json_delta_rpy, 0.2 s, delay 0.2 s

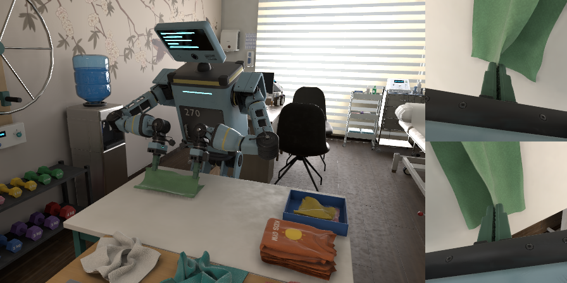R 392 -89 873, 38 6 -92, 92 11 39, 2. L 371 127 870, 39 5 -92, -91 -11 -39, 2. Base. Camera 1487 793 1420, -85 -44 -28, -47 88 2

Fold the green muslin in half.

{"right": {"position": {"x": -9.8, "y": -1.7, "z": -13.4}, "rotation": {"roll": 0.3, "pitch": -2.6, "yaw": -0.5}, "grip": 0.00}, "left": {"position": {"x": -10.8, "y": -2.1, "z": -13.2}, "rotation": {"roll": 0.6, "pitch": -2.5, "yaw": 0.0}, "grip": 0.04}}
